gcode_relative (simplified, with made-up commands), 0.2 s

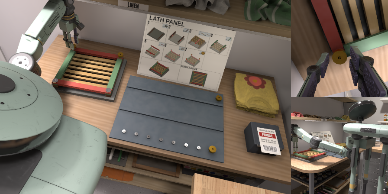R 801 265 893, 1 0 -100, -97 23 -1, 38. Base. Camera -45 -306 1682, 62 12 -77, 28 -96 8

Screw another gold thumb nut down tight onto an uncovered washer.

G91 G1 X-10.9 Y-25.9 Z10.9 A0.0 B0.0 C2.5 S43.2
